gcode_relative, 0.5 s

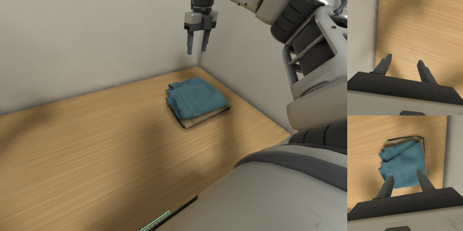R 530 -380 239, 0 -1 -100, -4 -100 1, 60. L 523 304 241, -1 17 -98, 1 -98 -17, 69. Base. Head -29 49. Camera 109 -37 424, 58 -32 -75, -48 -88 0

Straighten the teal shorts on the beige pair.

T1 G91 G1 X-4.9 Y12.5 Z-19.7 A0.2 B0.4 C0.0 S50.2
